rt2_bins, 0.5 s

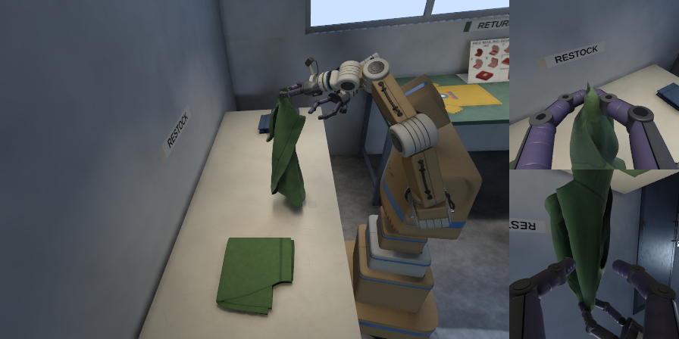R 412 -34 1255, 71 65 -28, -67 74 2, 43, tips 0 -30 146, 0 30 147. L 519 40 1380, 88 -32 -34, -34 -94 1, 0, tips 0 4 146, 0 -13 147. Base. Camera 351 953 1790, 26 -73 -63, -96 -24 -11

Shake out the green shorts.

0 133 142 139 138 111 140 168 128 128 128 128 128 128 128 128 128 128 128 128 255 128 128 128 128 128 128 128 128 128
